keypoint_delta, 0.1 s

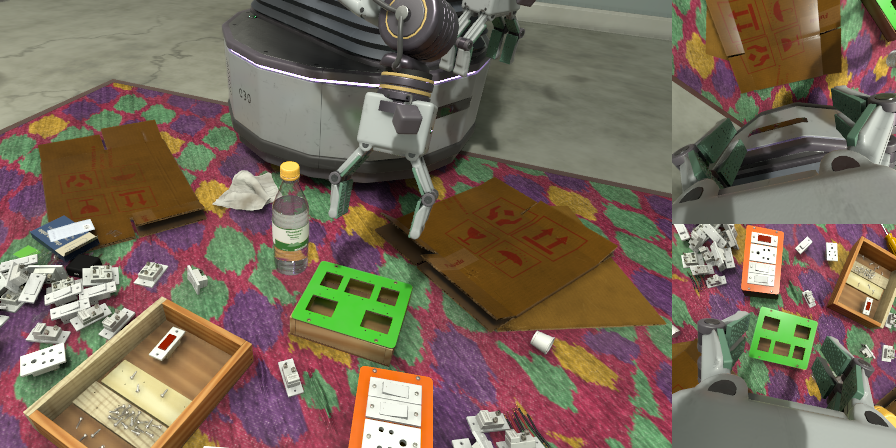R 70 343 459, -14 91 -39, -94 1 35, 90. L 250 247 770, 0 100 0, -78 0 -62, 112. Camera 533, 3 61 79, 100 -5 0

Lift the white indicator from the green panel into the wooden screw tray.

done
